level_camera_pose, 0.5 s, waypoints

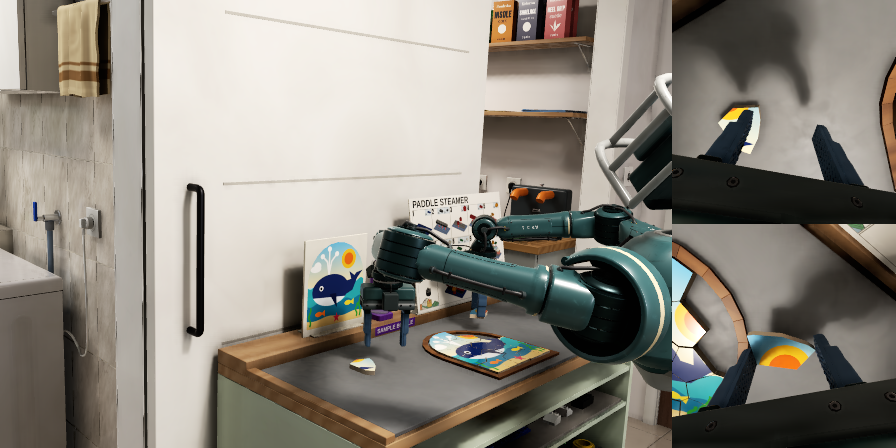R 381 458 1662, 0 100 1, 2 -1 100, 64. L 122 459 1386, 0 100 0, 99 0 10, 66. Base. Camera 520, 1 15 99, 100 -4 0
R595614666500600501502499600064 L531615596500600500599500510066 B500500500

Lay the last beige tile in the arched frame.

R584616650499600500567500575060 L518618587500600500599500515066
